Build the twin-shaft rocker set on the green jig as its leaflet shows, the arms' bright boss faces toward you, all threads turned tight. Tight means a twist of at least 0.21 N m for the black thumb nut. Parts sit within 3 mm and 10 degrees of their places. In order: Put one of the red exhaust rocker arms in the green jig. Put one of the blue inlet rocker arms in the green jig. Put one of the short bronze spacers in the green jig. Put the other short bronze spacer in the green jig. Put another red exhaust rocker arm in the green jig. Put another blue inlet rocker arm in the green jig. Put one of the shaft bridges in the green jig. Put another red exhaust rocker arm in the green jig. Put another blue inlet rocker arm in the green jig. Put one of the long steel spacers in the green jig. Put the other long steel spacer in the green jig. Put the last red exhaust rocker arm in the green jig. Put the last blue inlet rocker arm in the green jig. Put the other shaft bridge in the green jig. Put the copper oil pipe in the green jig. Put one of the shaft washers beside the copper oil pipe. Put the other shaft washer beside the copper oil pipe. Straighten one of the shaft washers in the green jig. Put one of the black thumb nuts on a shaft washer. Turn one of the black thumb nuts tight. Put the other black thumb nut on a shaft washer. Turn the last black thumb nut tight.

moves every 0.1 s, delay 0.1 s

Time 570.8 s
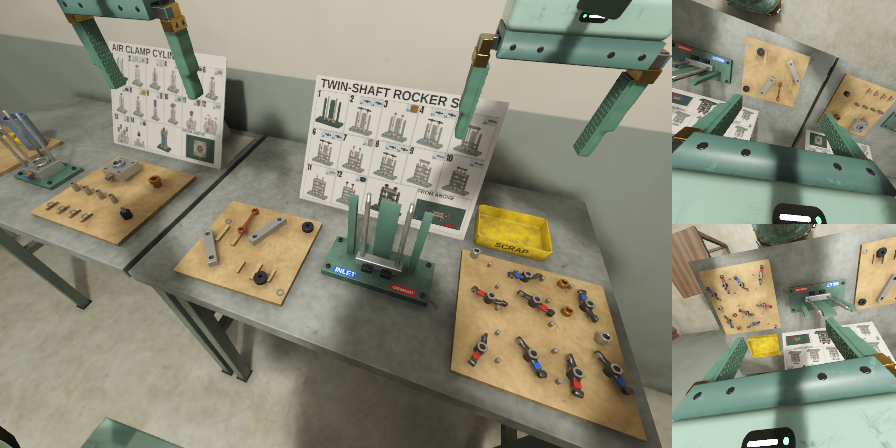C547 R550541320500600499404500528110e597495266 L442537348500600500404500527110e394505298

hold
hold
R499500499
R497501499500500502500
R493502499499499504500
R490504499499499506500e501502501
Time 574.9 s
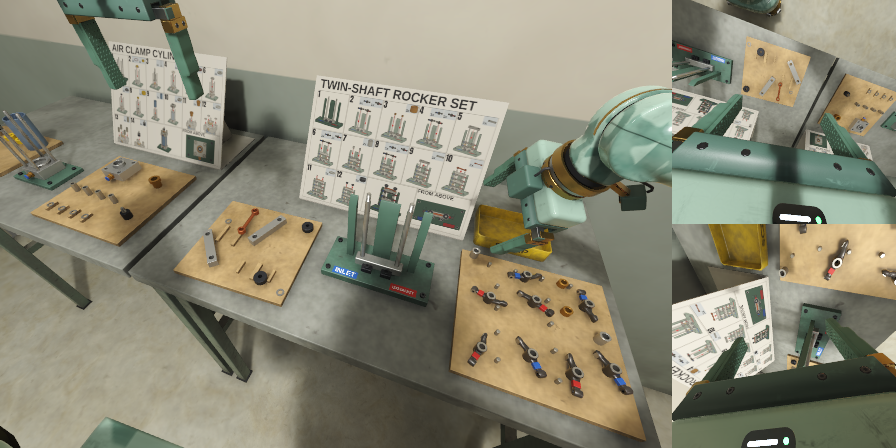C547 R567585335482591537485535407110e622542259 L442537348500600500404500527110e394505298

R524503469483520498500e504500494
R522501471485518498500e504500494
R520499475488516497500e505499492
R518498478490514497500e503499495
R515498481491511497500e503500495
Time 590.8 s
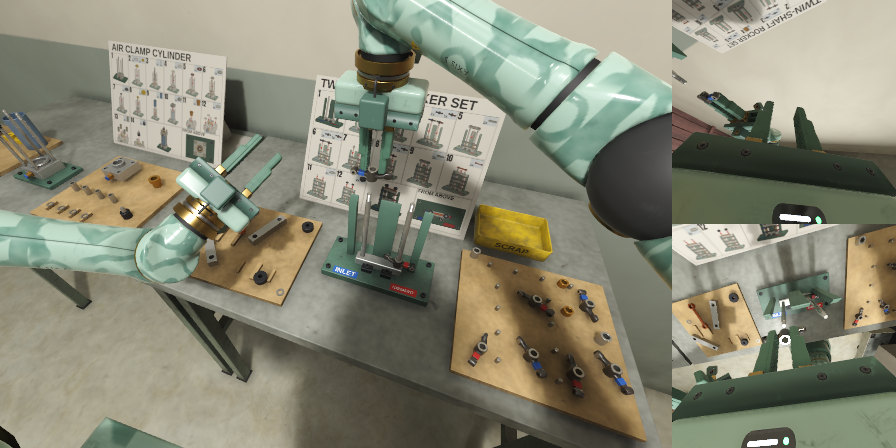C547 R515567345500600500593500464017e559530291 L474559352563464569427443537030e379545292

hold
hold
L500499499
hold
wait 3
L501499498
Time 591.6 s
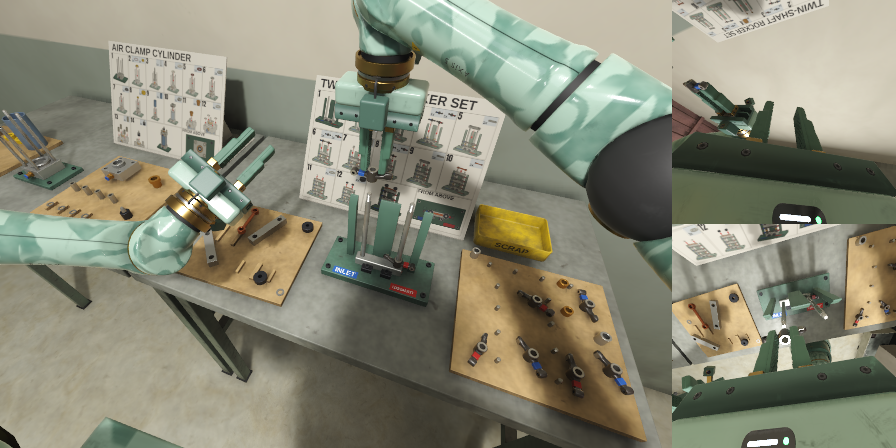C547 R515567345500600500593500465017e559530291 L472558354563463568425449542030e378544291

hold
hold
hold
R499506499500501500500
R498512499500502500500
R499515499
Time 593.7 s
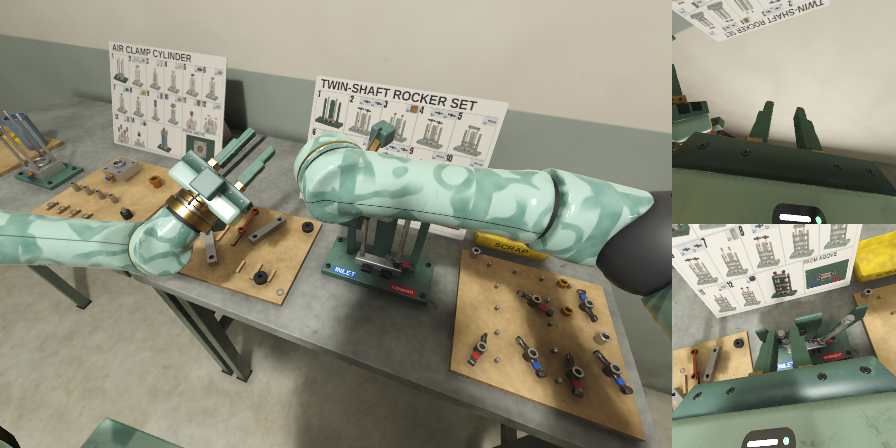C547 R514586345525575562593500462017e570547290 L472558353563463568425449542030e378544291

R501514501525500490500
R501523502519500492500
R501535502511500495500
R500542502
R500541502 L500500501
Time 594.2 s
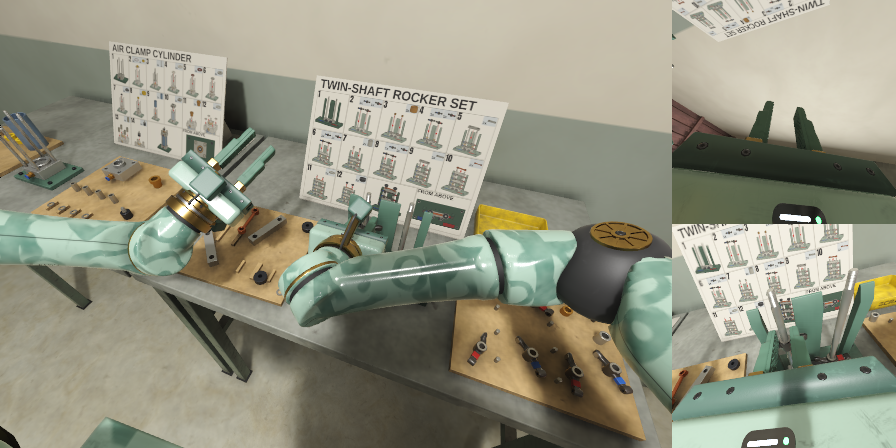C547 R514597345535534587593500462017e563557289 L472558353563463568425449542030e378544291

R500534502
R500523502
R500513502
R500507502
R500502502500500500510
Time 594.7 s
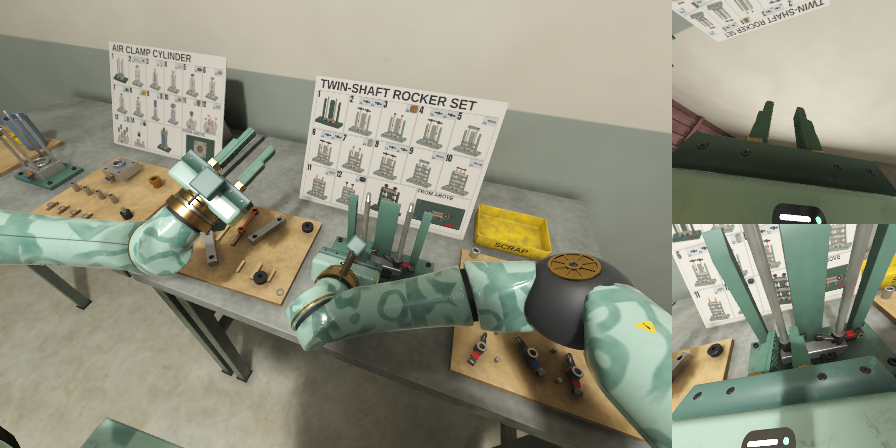C547 R514613344536534587593500462017e559564287 L472558353563463568425449542030e378544291

R500500502500500500506
R498499501
R496496496
R495491487498500500500e502498501
R493486474495498499500
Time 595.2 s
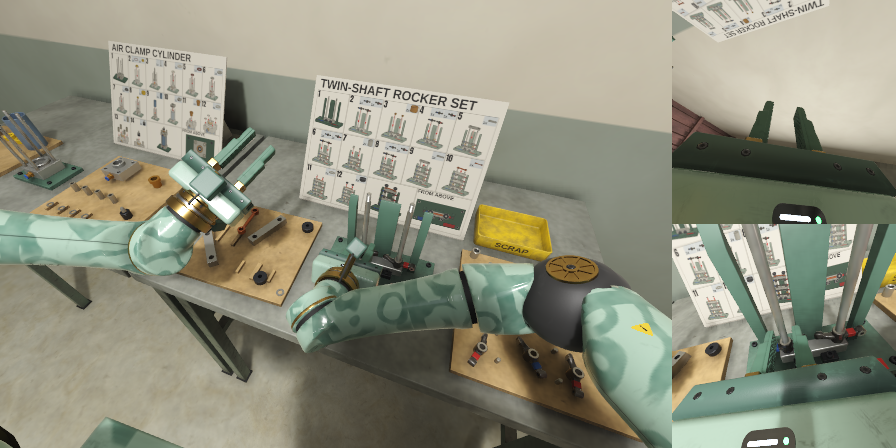C547 R514614344536533587593500462023e560565286 L472558353563463568425449542030e378544291

R496484464490497497500
R506488456479494495500
R517494452469491493500e534494498
R531498455466489495500
R542500461468489497511
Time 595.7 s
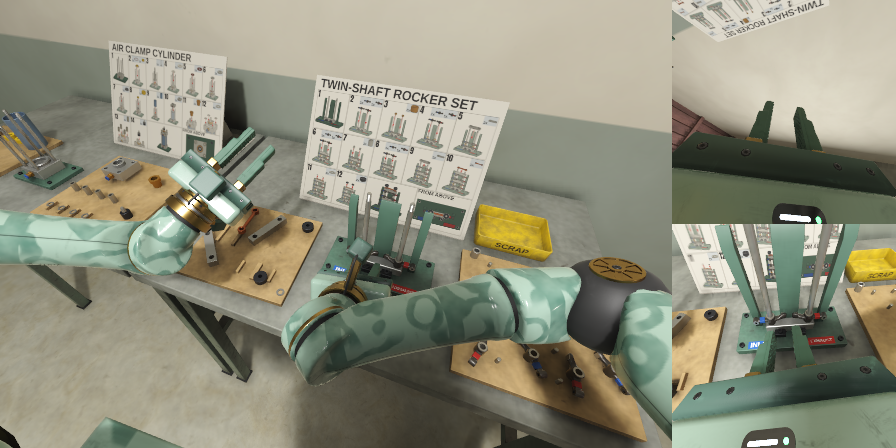C547 R515607324530556577595484474023e570564286 L472558353563463568425449542030e378544291

R551503473472491500500
R556504484476494503500e566500469
R560506492480496504500
R562507497483497504500
R562507500485498505500
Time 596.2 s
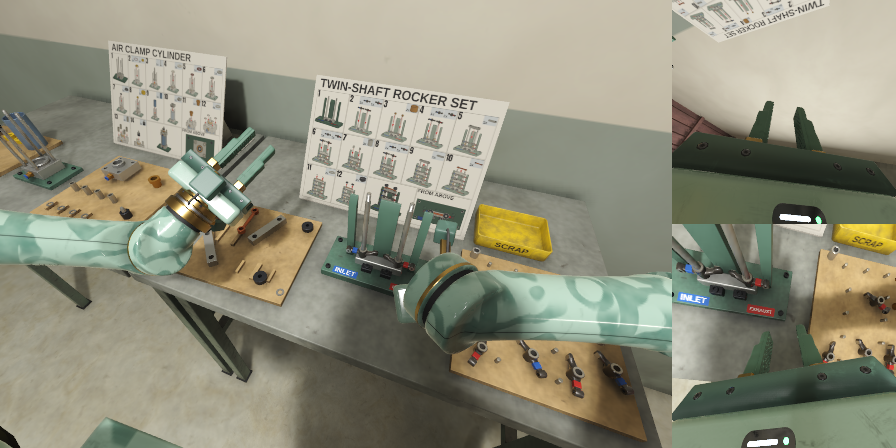C547 R543609312519586547598479499034e603561272 L472558353563463568425449542030e378544291

R561507502486499505500
R561507504486500505500
R561506504486500505500
R561506504487499505500
R560506504488499506500
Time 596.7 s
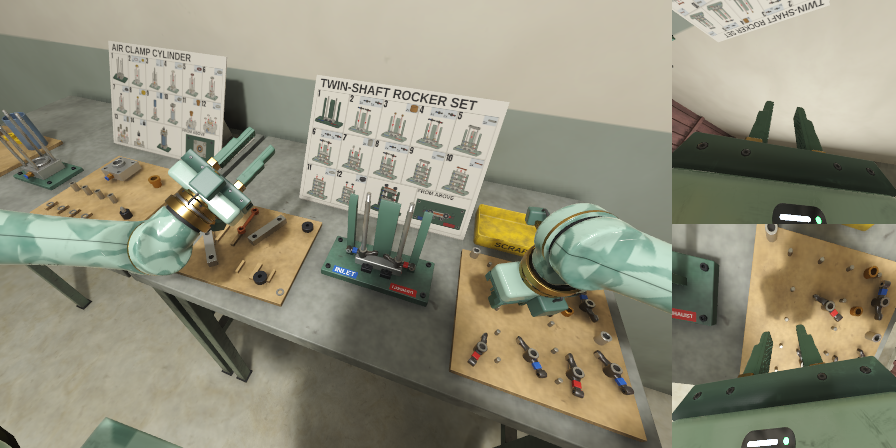C547 R576613313509597522599489506034e623558251 L472558353563463568425449542030e378544291

R556506504488499505500
R550504504490499504500
R536502503493499503500
R522502501496499501500
R510501500498500500500
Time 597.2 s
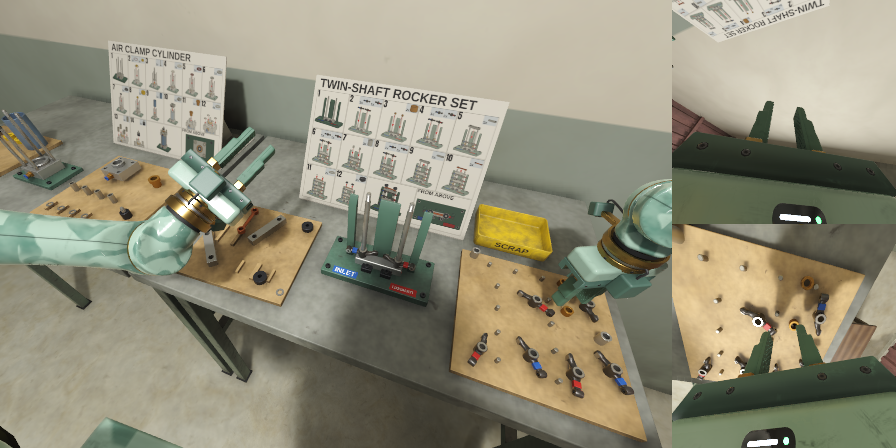C547 R603616315501600503600499509034e627556246 L472558353563463568425449542030e378544291

hold
R500499500
hold
hold
R500504500500500500491
R500509500
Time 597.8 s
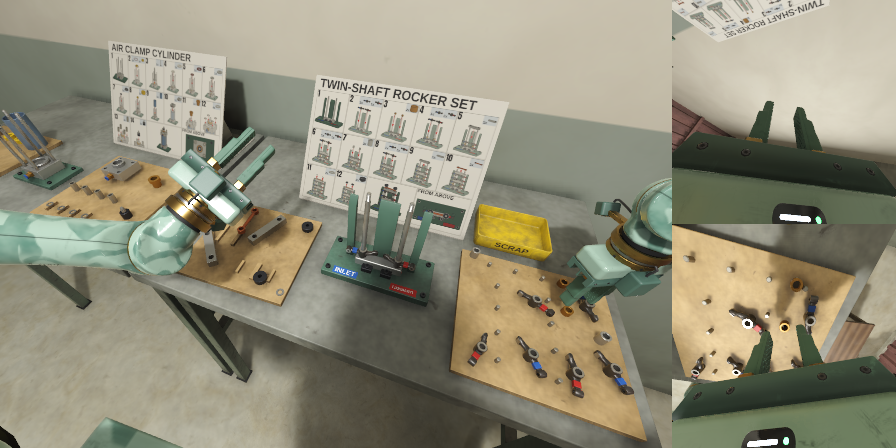C547 R607616315500600500600500509034e627556246 L472558353563463568425449542030e378544291

R500515500
R500519499
R500517499
R500511500
R500506500
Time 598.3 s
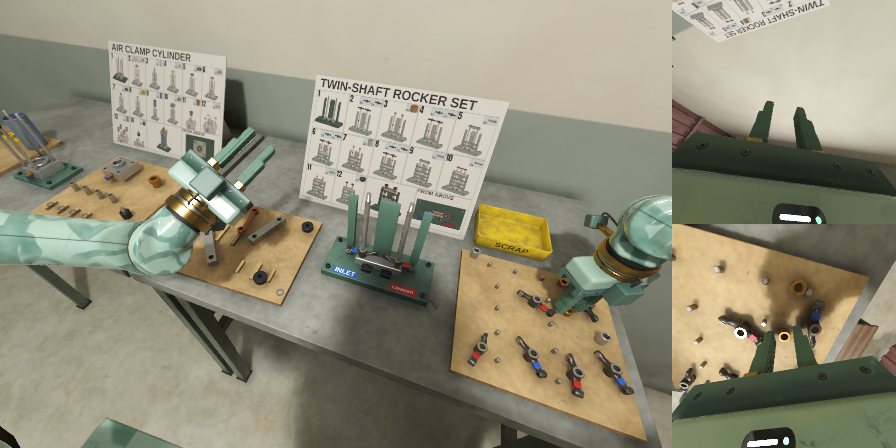C547 R607624315500600500600500509025e626560246 L472558353563463568425449542030e378544291

hold
hold
R500499500500500500488
hold
hold
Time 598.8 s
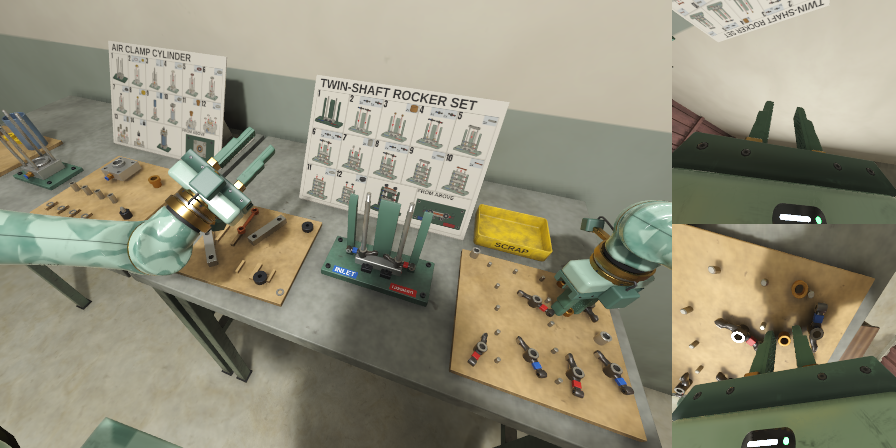C547 R607626316500600500600500509016e625560246 L472558353563463568425449542030e378544291

hold
R499500499500500500496
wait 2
R500499500
hold
R500498500
R500493499
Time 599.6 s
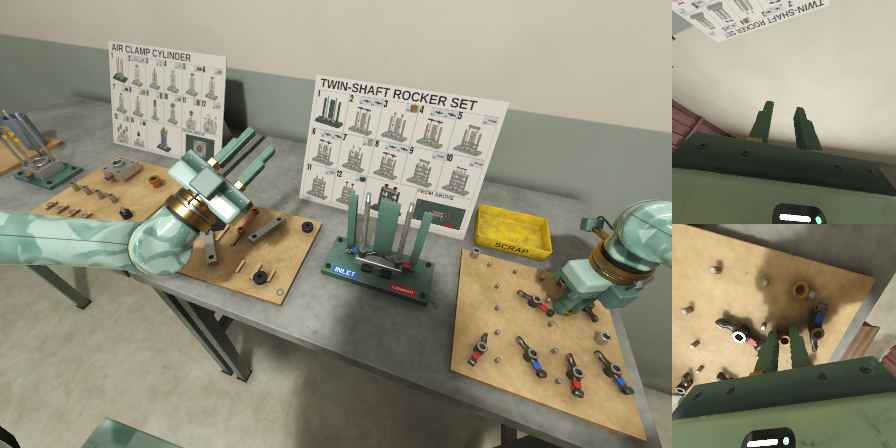C547 R607626316500600500600500509016e625560246 L472558353563463568425449542030e378544291

R500485499
R497472501
R492461503
R480458507
R467459512
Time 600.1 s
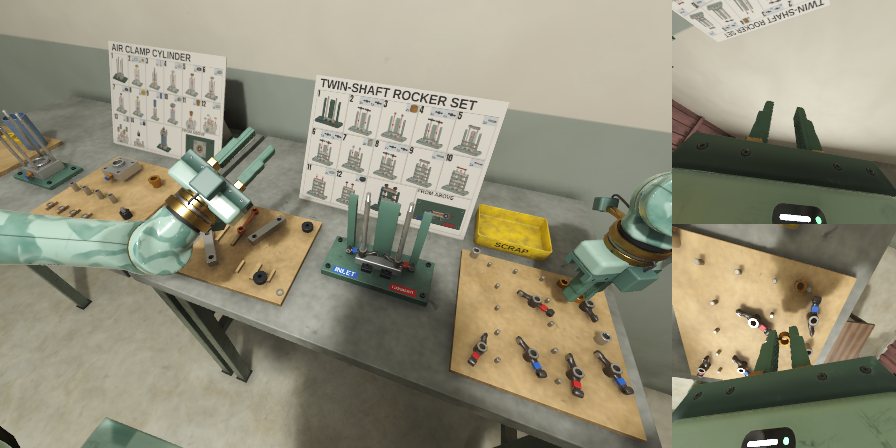C547 R605612317500600501600500509016e626555247 L472558353563463568425449542030e378544291

R460459515
R458460515500500499500
R458460515
R457461515
R456462516500502500500
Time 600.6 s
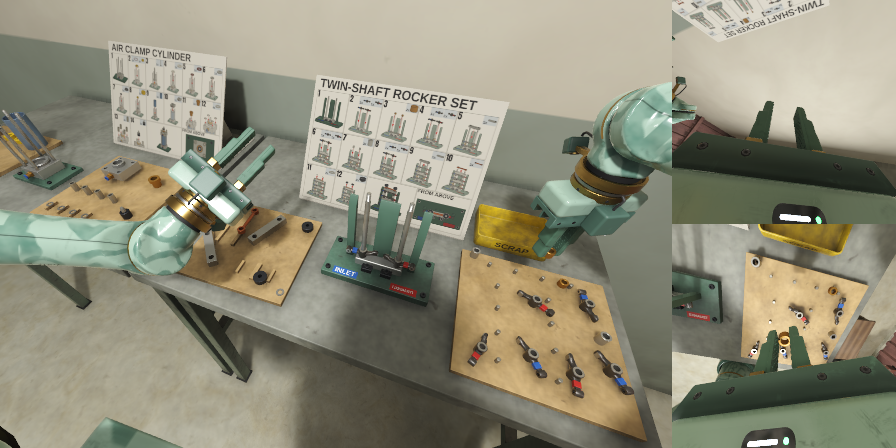C547 R583590325500600500600500509016e620544261 L472558353563463568425449542030e378544291

R454465515500504500500
R452469514500506500500
R449473514500509500500
R447478514501513500500
R445485512501516500500
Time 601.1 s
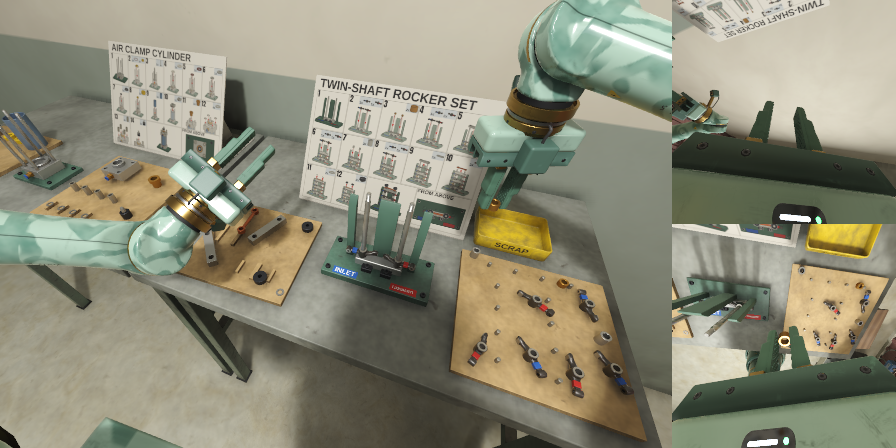C547 R556573333500600499600499496016e603530277 L472558353563463568425449542030e378544291

R447493510501519500500
R453499508501519500500
R467502505501515501500
R480502503501510501500
R492501501
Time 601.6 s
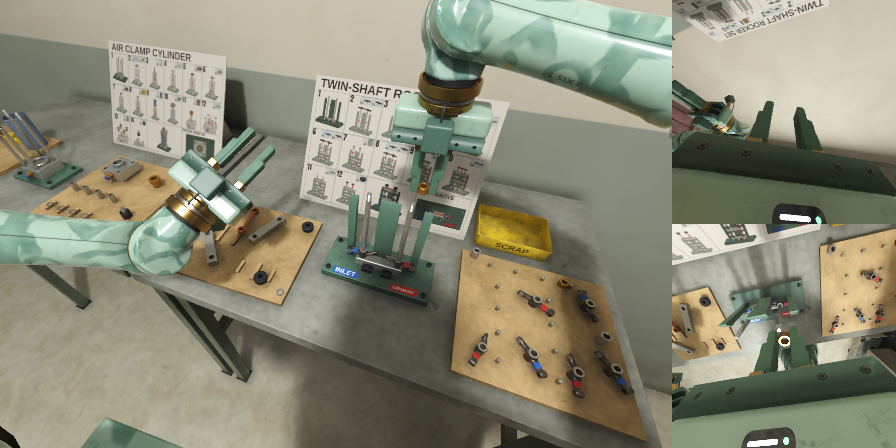C547 R533571338500600500594499466016e583523286 L472558353563463568425449542030e378544291

hold
R500499499
hold
hold
hold
R500500500
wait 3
R500506500
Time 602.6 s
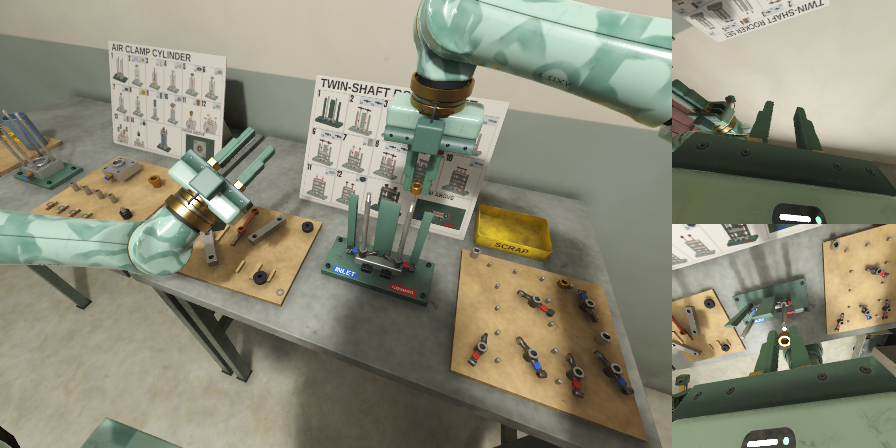C547 R531571338500600500593500464016e581523286 L472558353563463568425449542030e378544291

R501512501
R501514501
R500513500
R500513499501500500500
R500514499
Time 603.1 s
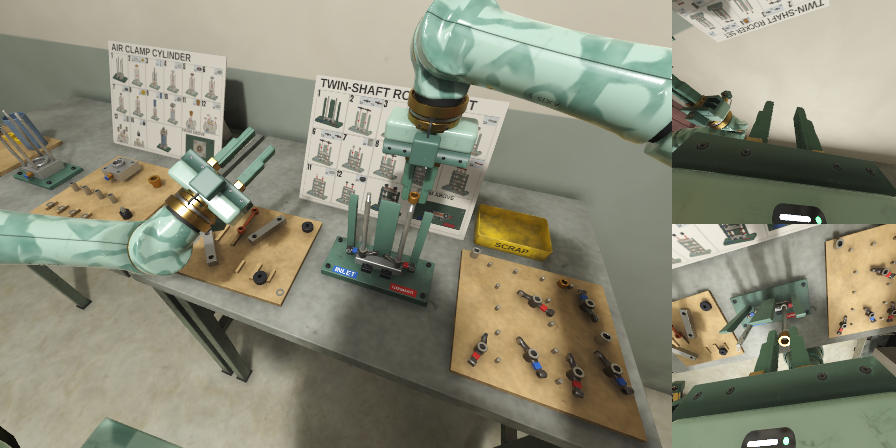C547 R531576338500600500593500464016e581527287 L472558353563463568425449542030e378544291

R500516500503500499500
R500515500507500497500
R501511500514500494500
R501507500522500491500
R501505500527500489500
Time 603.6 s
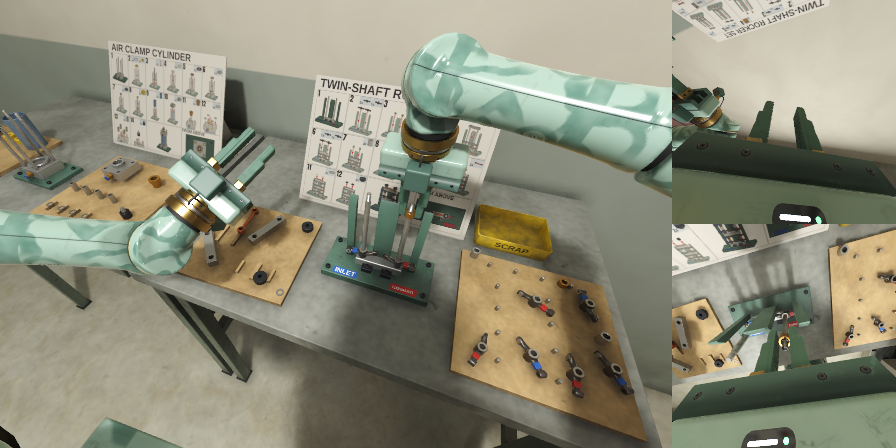C547 R531584338503600508593500464015e585531286 L472558353563463568425449542030e378544291

R501505501529500489500
R501507501529500489500
R501507500530500488500
R501506500530500488500
R501506500529500488500
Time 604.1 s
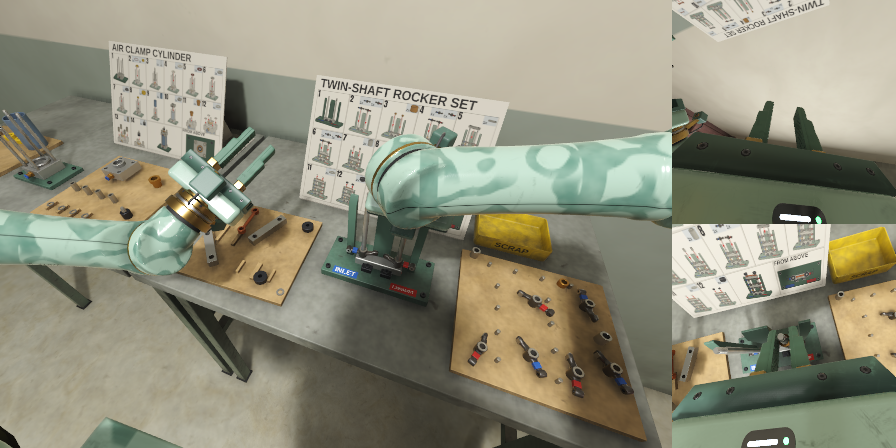C547 R531588339524575562593500464015e586530286 L472558353563463568425449542030e378544291

R501510500528500489500
R500516500525499490500
R500531500514500493500
R500541500504500497500
R500542501
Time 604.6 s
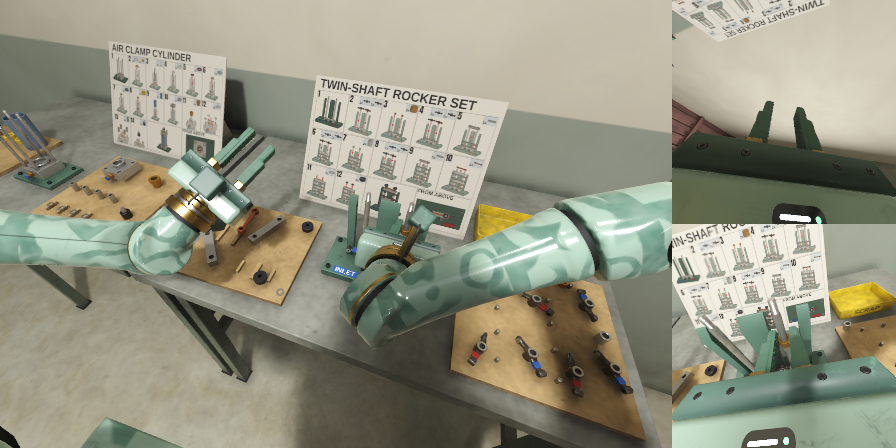C547 R531595338534534588593501464015e575540290 L472558353563463568425449542030e378544291

R500535501
R501525501
R500515501
hold
R500502501500500500510
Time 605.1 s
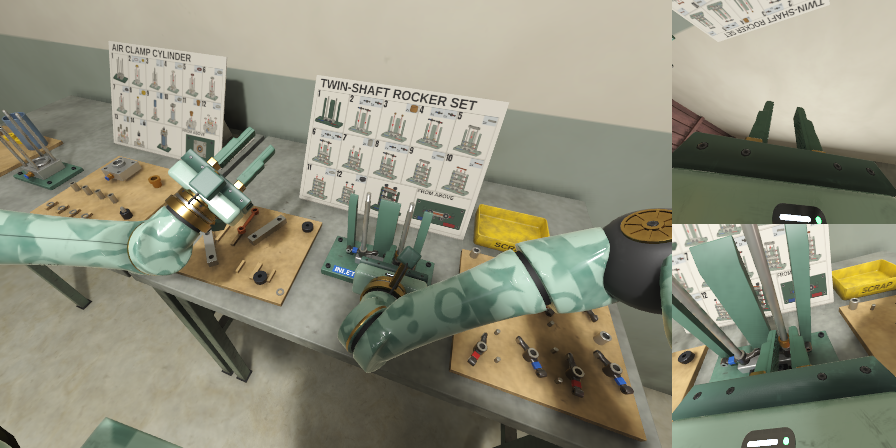C547 R531612338534534588593500464015e572551289 L472558353563463568425449542030e378544291

R500500500500500500508
hold
R498496495
R496491487500500501500e501497500
R495487475498502505500e507499499
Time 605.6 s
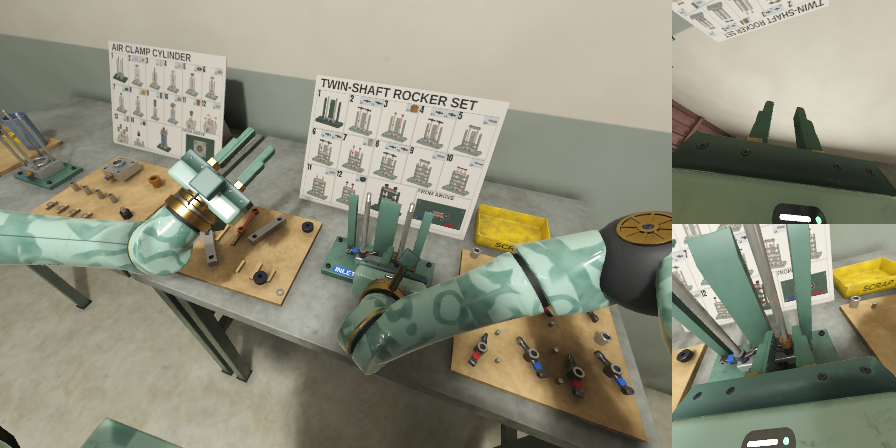C547 R530612337534534588593500464023e571552289 L472558353563463568425449542030e378544291

R496486464496504512500e514505496
R504491458493509523500e526509492
R515496457490515532500e537507488
R527501468489518533500e548503482
R537504481489519530511
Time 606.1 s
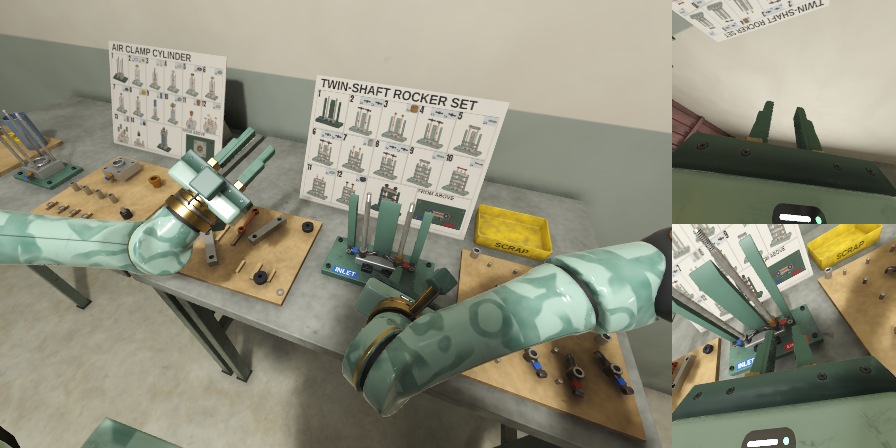C547 R532606319530553579584525451023e583553286 L472558353563463568425449542030e378544291

R543506492489518525500
R545506499489517522500
R547506504489518520500
R550507507489519519500
R554507510488519518500
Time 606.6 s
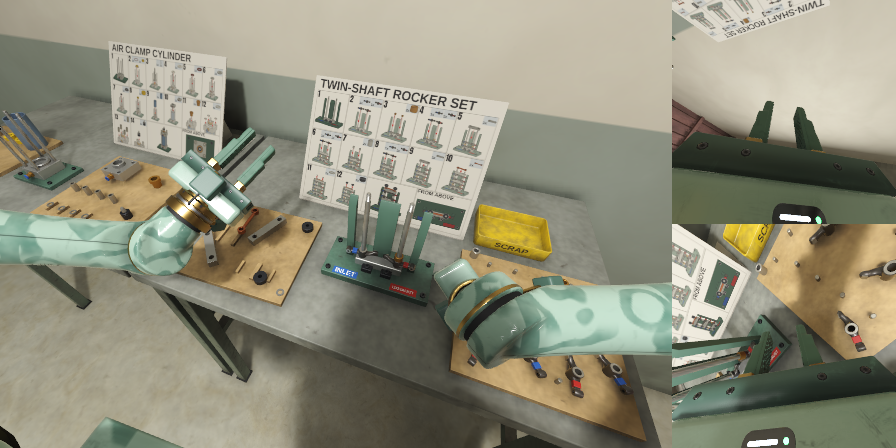C547 R554609315522580556545543422034e612552268 L472558353563463568425449542030e378544291

R557507511487520517500
R557506512487521515500
R557506513487522514500
R558506514487522513500
R557505513486522511500
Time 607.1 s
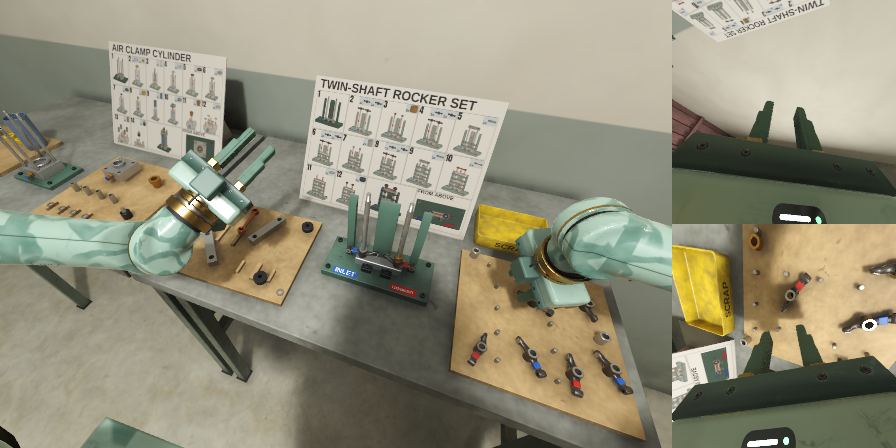C547 R585613322511595528499528404034e625549252 L472558353563463568425449542030e378544291

R553504512486521509500
R547504511488519507500
R535502508491514504500
R521501505494509502500
R510500502
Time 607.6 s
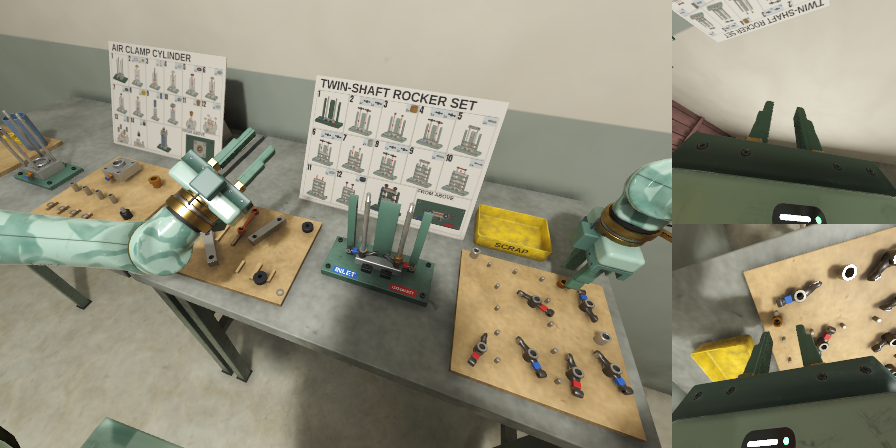C547 R611616328501600504463504407034e623548256 L472558353563463568425449542030e378544291

hold
hold
hold
hold
R500509500500500500490
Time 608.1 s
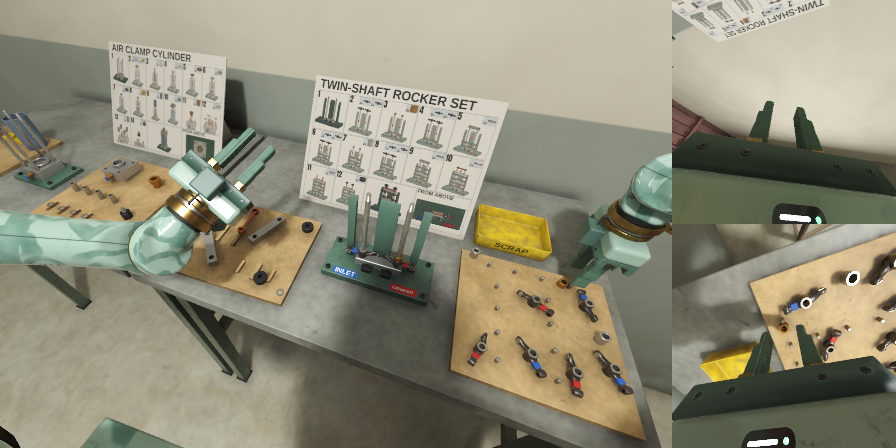C547 R615616328500600500458500409034e622548258 L472558353563463568425449542030e378544291

R500517501
R500521501
R500519500
R499512499
hold
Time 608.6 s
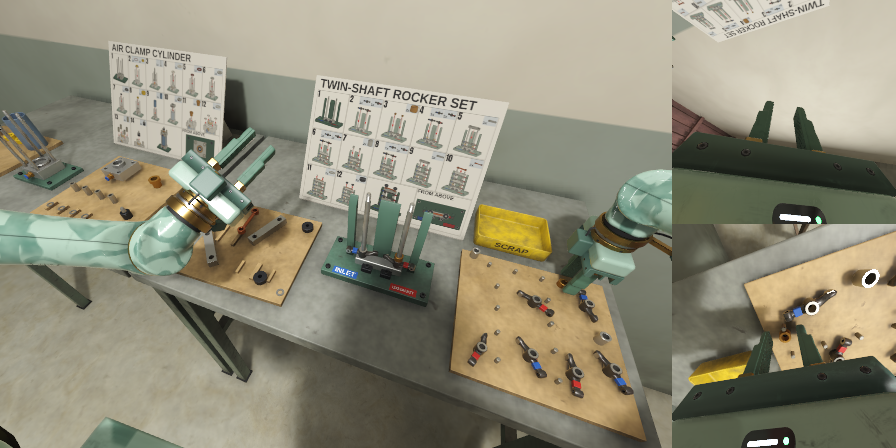C547 R615625329500600500458500409034e620552259 L472558353563463568425449542030e378544291

hold
R500499500500500500489
hold
hold
hold
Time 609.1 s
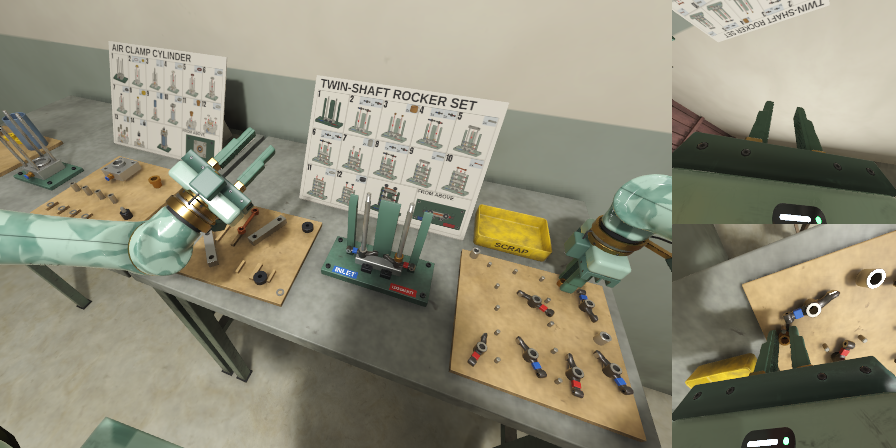C547 R614626329500600500458500409016e620553259 L472558353563463568425449542030e378544291

R500492499500500500496
R499482499
R497465500500497500500
R494451500500491500500e506474498
R486443501500482500500
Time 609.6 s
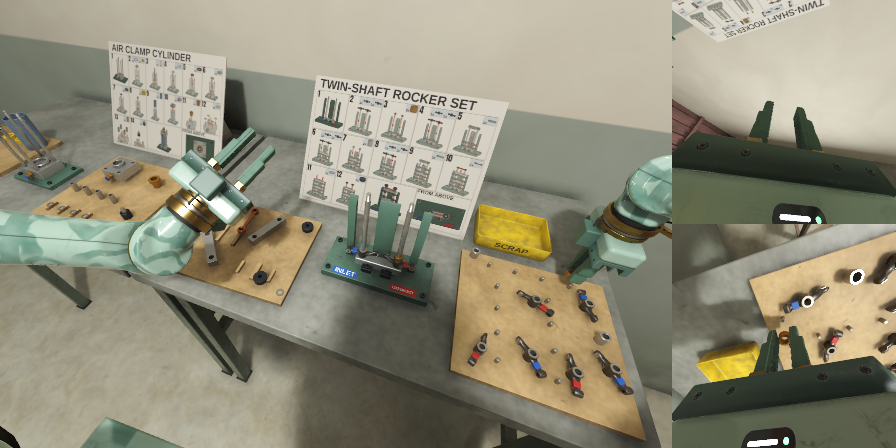C547 R614618329500600500460500408016e621549258 L472558353563463568425449542030e378544291

R480440502499474500500
R477438502499470500500
R475439503499469500500
R472440503499469500500
R468443504499468500500
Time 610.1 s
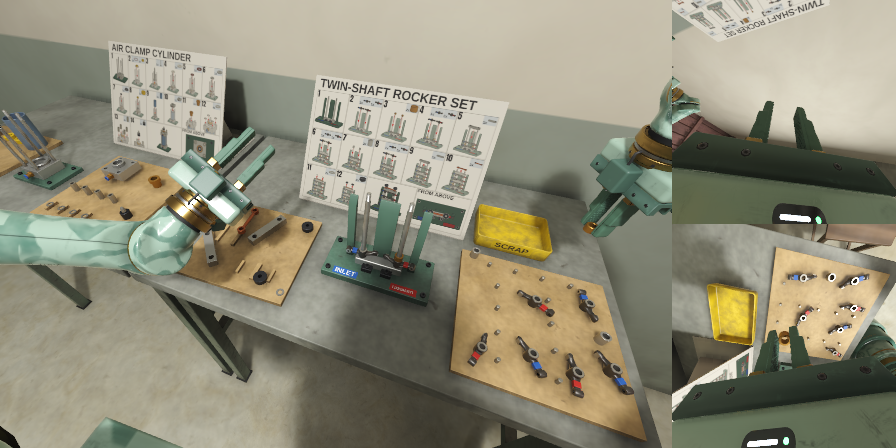C547 R602582330500600500511500401016e621534260 L472558353563463568425449542030e378544291

R460450506500468500500
R451458508500469500500
R444471508499472500500
R439483509500475500500
R437494510500479500500
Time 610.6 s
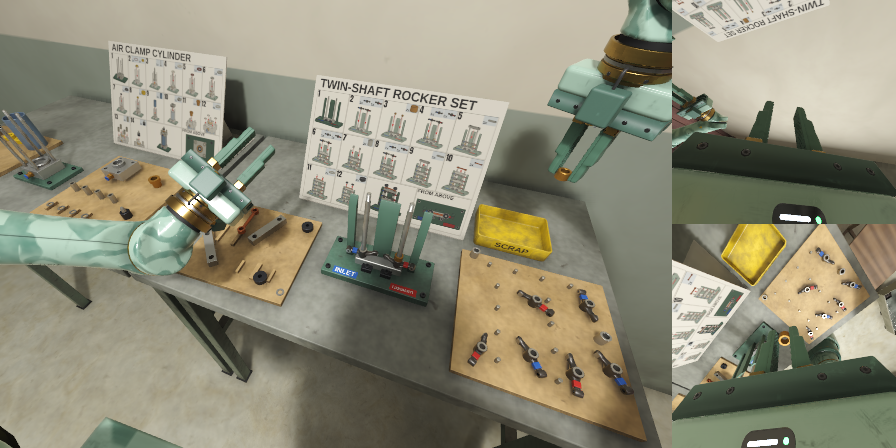C547 R577561334501600500562499422016e610522270 L472558353563463568425449542030e378544291

R437503510500482500500
R437510510500484501500
R438513511501486501500
R438515511501487501500
R439515510501487500500
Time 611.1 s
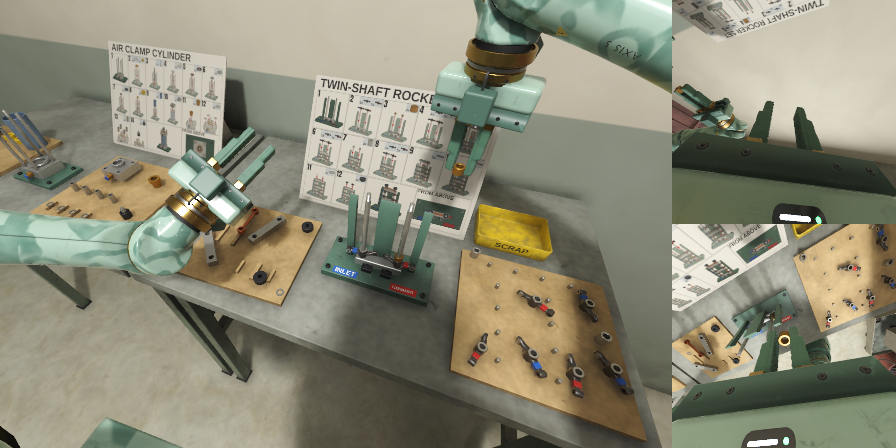C547 R542564340500600500584499446016e588523284 L472558353563463568425449542030e378544291

R442515509501488500500
R448513508501489500500
R462509506501492501500
R476505504501496501500
R490503502
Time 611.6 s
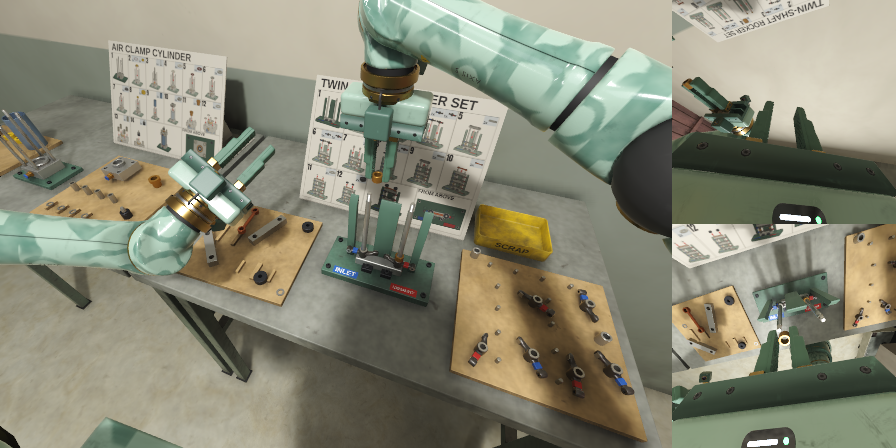C547 R516571344500600500593500463016e563528290 L472558353563463568425449542030e378544291

hold
R501500500500500500500
hold
hold
hold
hold
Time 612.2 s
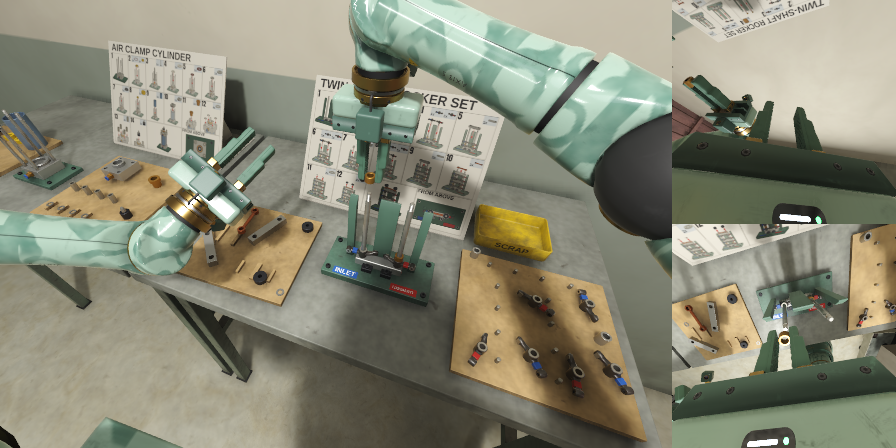C547 R514571345500600500593500464016e560529291 L472558353563463568425449542030e378544291

R500506499
R500512499
R501513499
R501512499
R500514499
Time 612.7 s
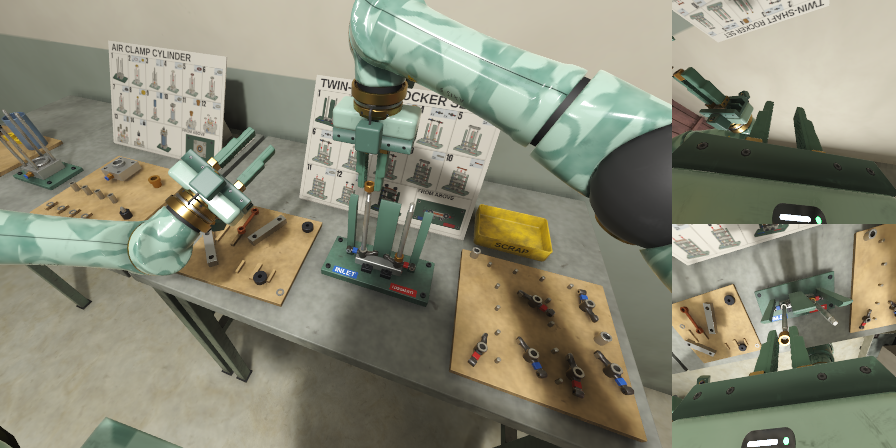C547 R514576344500600500593500464016e561532291 L472558353563463568425449542030e378544291

R500515500
R500515500503500499500
R500514500507500498500
R500511500515500495500e516504499
R501508500522500491500
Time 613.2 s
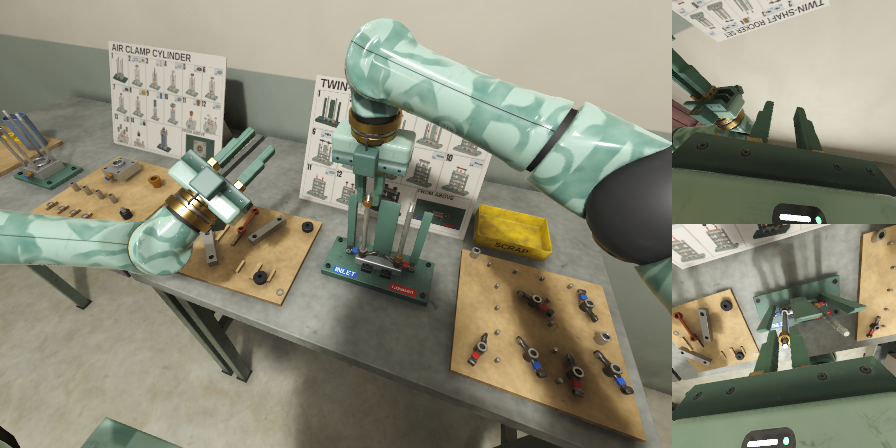C547 R514584345503600508593500464016e563537291 L472558353563463568425449542030e378544291

R501506501527500489500
R501505501529500488500
R501505501530500488500
R501506501530500489500
R500506500530499488500
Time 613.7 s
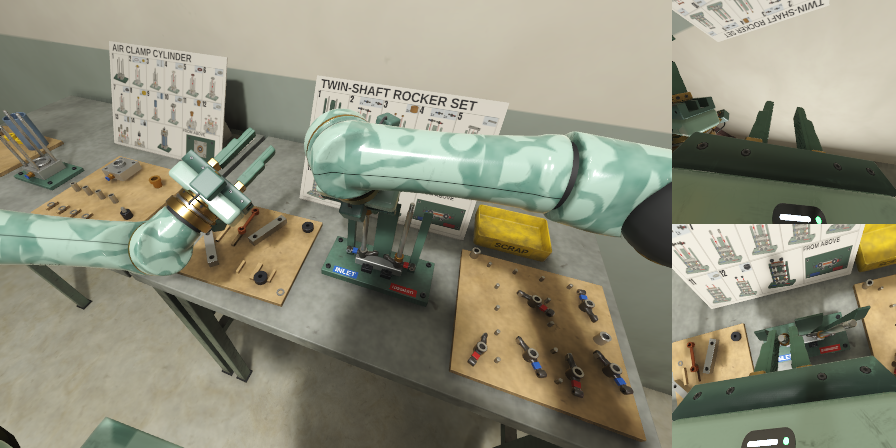C547 R514588345522579557593500463015e570537290 L472558353563463568425449542030e378544291

R500505500530499487500
R500509500528500489500
R500516500525500491500
R500529500515500494500
R500540501505500497500
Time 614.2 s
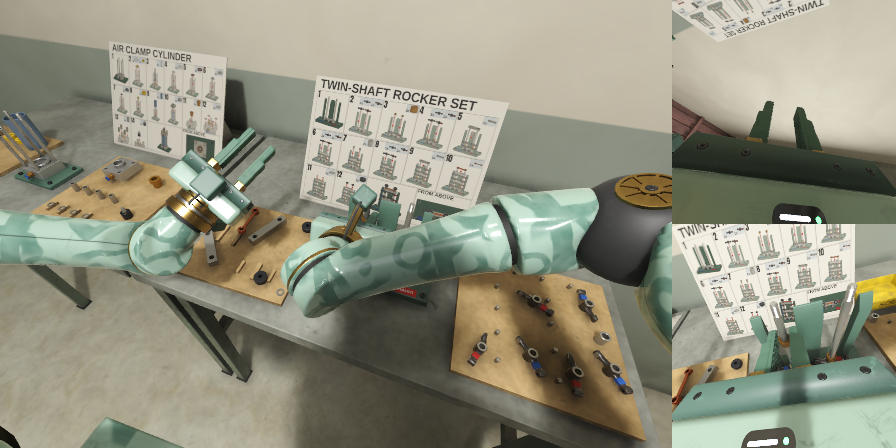C547 R514594345534536587593500464015e562543291 L472558353563463568425449542030e378544291

R500539501e493529496
R499533500e498530494
R499524500500499501500e499522495
R499514499
R499506499
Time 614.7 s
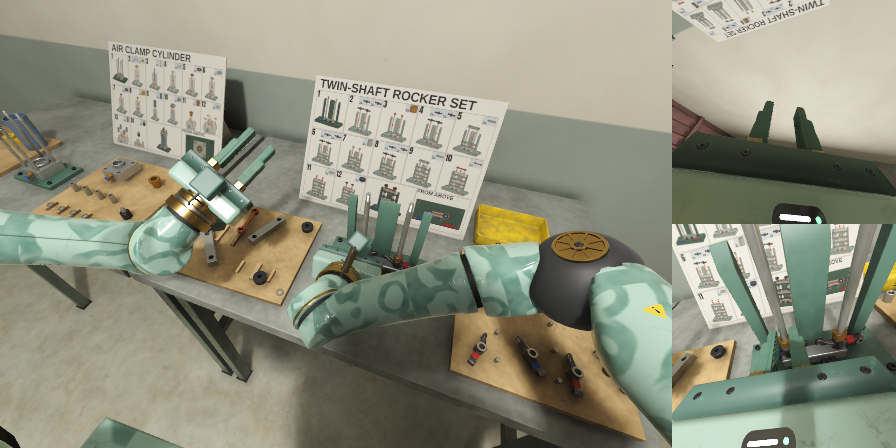C547 R514611345534534588593500464015e559558289 L472558353563463568425449542030e378544291

R500501500500500500510
R500500500500500500507
hold
hold
R499498499
